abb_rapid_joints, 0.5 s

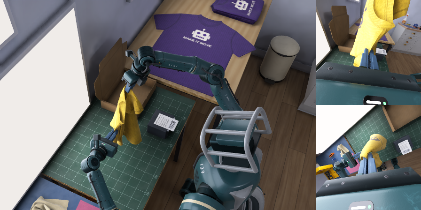R joints 144 8 -121 50 -41 92 53, 530 -71 481, 29 14 -95, -25 -94 -21, 3. L joints 65 34 -47 83 124 -61 -57, 544 38 283, 5 -98 -21, -100 -4 -4, 3. Torso joints 265. Base. Camera 67 729 1579, 23 -56 -79, -89 -45 6
T_ROB_R: MoveAbsJ [143.7,7.8,-121.4,50.0,-40.7,92.0,52.6], vmax, fine, tool0;
T_ROB_R: g_MoveTo 2.6;
T_ROB_L: MoveAbsJ [65.0,33.7,-47.2,82.8,124.4,-61.5,-56.9], vmax, fine, tool0;
T_ROB_L: g_MoveTo 3.0;
Set_torso [265.0];
Set_base [0.0,0.0,0.0];

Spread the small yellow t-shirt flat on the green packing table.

T_ROB_R: MoveAbsJ [143.9,12.6,-117.4,57.0,-44.1,90.2,34.4], vmax, fine, tool0;
T_ROB_R: g_MoveTo 0.0;
T_ROB_L: MoveAbsJ [73.0,39.7,-51.1,87.3,120.4,-65.1,-48.4], vmax, fine, tool0;
T_ROB_L: g_MoveTo 5.8;
Set_base [0.0,-0.1,0.0];
